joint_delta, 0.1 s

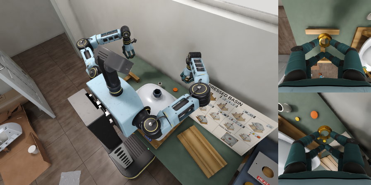R joints 102 16 -107 64 -73 83 -91, 575 -93 197, 1 0 -100, 72 -70 0, 23, tips 19 -19 131, 19 20 131, -19 6 127, -19 -6 127. L joints 132 81 -121 112 -81 97 -59, 409 379 250, 0 0 -100, 3 -100 0, 22, tips 19 19 130, 19 -19 131, -19 -6 126, -19 5 126. Torso joints 668. Base. Camera -101 -405 1013, 34 48 -81, 75 -66 -7

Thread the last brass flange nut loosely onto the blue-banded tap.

R539489524471522559487485t500512496i500480493m500495497r500504498 L500500500500500500500485t500482493i500531485m500513493r500486492 B500500500
